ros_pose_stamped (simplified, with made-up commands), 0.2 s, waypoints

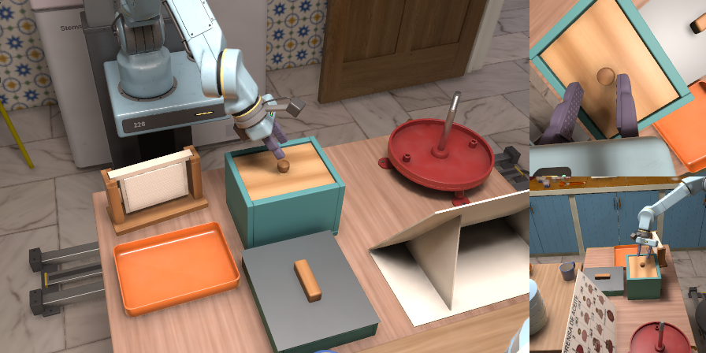R 660 178 209, 25 49 -84, 90 -44 1, 40. Base. Camera 1419 -116 878, -70 25 -67, 31 95 2
pose: {position: {x: 0.6603, y: 0.1780, z: 0.2090}, orientation: {x: -0.811, y: -0.510, z: -0.246, w: 0.147}}
gripper: {position: 0.0398}
base: {forward: 0.0000, left: 0.0000, turn_left: 0.000}

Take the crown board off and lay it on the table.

pose: {position: {x: 0.6560, y: 0.1777, z: 0.2091}, orientation: {x: -0.806, y: -0.519, z: -0.241, w: 0.150}}
